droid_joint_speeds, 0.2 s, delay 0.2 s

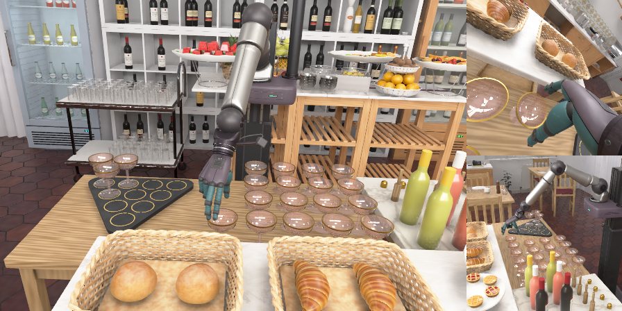R joints -5 66 -9 74 15 4 -2, 720 -8 139, 0 0 -100, 99 -14 0, 96, tips 15 -13 123, 23 106 124, 6 106 126, -10 40 66, -22 39 59. Torso joints 817. Base. Camera 1530 151 639, -91 -14 -39, -17 98 4

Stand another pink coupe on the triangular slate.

[-0.05, 0.01, -0.06, -0.02, 0.02, 0.05, 0.03, 0.00, 0.000, 0.000, 0.000, 0.000, 0.000, 0.000, 0.000, 0.000, 0.000, 0.000, 0.000, 0.000, 0.000, 0.000, 0.000, 0.000, 0.000, 0.000, 0.00]
